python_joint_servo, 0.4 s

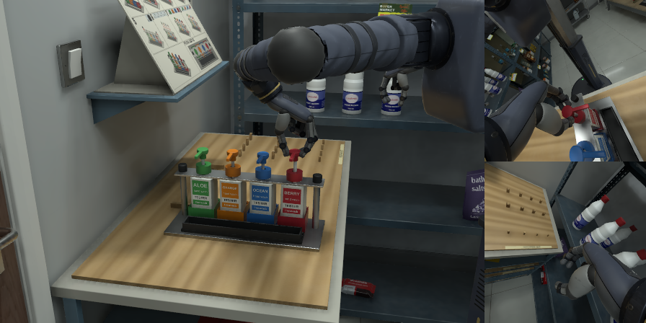R joints 88 41 -100 113 51 -61 65, 536 -91 201, 0 0 -100, 94 34 0, 38, tips 15 20 124, 24 73 125, 6 73 125, -10 40 66, -22 39 60. L joints 85 119 -99 127 119 -88 -105, 173 407 209, -3 1 -100, 33 95 0, 19, tips 15 -28 124, 24 -62 124, 6 -61 123, -10 -43 56, -22 -42 51. Torso joints 781. Base. Camera -867 866 610, 89 -28 -35, -31 -95 -1
right.servo_j([1.534, 0.709, -1.737, 1.966, 0.886, -1.057, 1.126])
right.gripper.move(0.038)
right.move_thumb(0.015, 0.020, 0.124)
right.move_index(0.024, 0.073, 0.125)
right.move_middle(0.006, 0.073, 0.125)
right.move_ring(-0.010, 0.040, 0.066)
right.move_little(-0.022, 0.039, 0.060)
left.servo_j([1.489, 2.083, -1.735, 2.214, 2.085, -1.541, -1.831])
left.gripper.move(0.019)
left.move_thumb(0.015, -0.028, 0.124)
left.move_index(0.024, -0.062, 0.124)
left.move_middle(0.006, -0.061, 0.123)
left.move_ring(-0.010, -0.043, 0.056)
left.move_little(-0.022, -0.042, 0.051)
torso.move(0.781)
base.move(0.000, 0.000, 0.000)

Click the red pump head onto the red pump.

right.servo_j([1.536, 0.707, -1.736, 1.965, 0.890, -1.059, 1.125])
right.move_little(-0.021, 0.039, 0.059)
left.servo_j([1.488, 2.088, -1.709, 2.219, 2.097, -1.558, -1.820])
left.gripper.move(0.004)
left.move_thumb(0.018, -0.057, 0.113)
left.move_index(0.022, -0.051, 0.121)
left.move_middle(0.005, -0.049, 0.119)
left.move_ring(-0.010, -0.043, 0.055)
base.move(0.000, 0.000, -0.001)
